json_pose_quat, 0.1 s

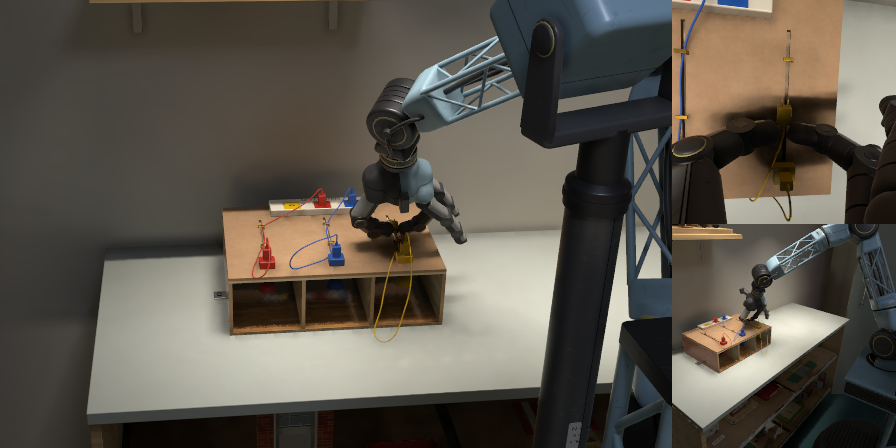R 728 156 134, 36 -12 -92, -8 -99 10, 7, tips 0 -16 158, 30 105 171, 0 14 160, -30 105 170. Base. Camera -853 616 985, 87 -19 -45, -21 -98 2
{"arm": {"position": [0.728, 0.156, 0.134], "rotation": [0.057, 0.980, -0.032, 0.186], "gripper": 0.007, "thumb": [0.000, -0.016, 0.158], "index": [0.030, 0.105, 0.171], "middle": [0.000, 0.014, 0.160], "ring": [-0.030, 0.105, 0.170]}, "base": [0.000, 0.000, 0.000]}

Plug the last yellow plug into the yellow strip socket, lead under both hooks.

{"arm": {"position": [0.740, 0.132, 0.132], "rotation": [0.051, 0.980, -0.003, 0.190], "gripper": 0.000, "thumb": [0.000, -0.014, 0.156], "index": [0.030, 0.106, 0.171], "middle": [0.000, 0.011, 0.159], "ring": [-0.030, 0.106, 0.170]}}
